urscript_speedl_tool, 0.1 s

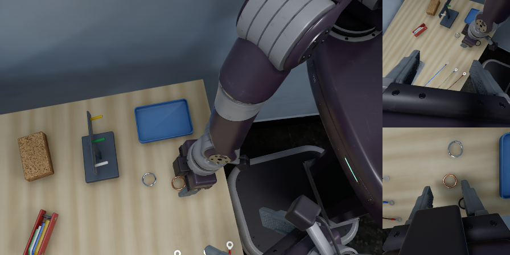R -28 821 197, -33 94 -7, -21 0 98, 56. L 65 527 45, -58 73 35, 77 36 53, 94. Camera 887, -1 93 36, 100 1 0

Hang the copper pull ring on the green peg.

speedl(in_tool([0.004, 0.020, 0.086, 0.00, 0.00, 0.00]), a=5) # right
rq_move(103) # right
speedl(in_tool([0.000, 0.000, 0.000, 0.00, 0.00, 0.00]), a=5) # left
rq_move(0) # left
